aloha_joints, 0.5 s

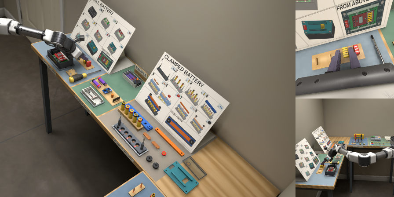R joints -39 89 91 94 -54 -62 123, 928 -93 50, 68 -8 -73, -12 -99 0, 22. Torso joints 567. Base. Camera 75 -1185 1111, 59 42 -69, 69 -70 17
[-0.682, 1.552, 1.587, 1.643, -0.939, -1.089, 2.143, 0.20, 0.567, 0.000, 0.000, 0.000]

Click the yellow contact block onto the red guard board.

[-0.660, 1.517, 1.605, 1.595, -0.910, -1.059, 2.140, 0.20, 0.567, 0.000, 0.000, 0.000]
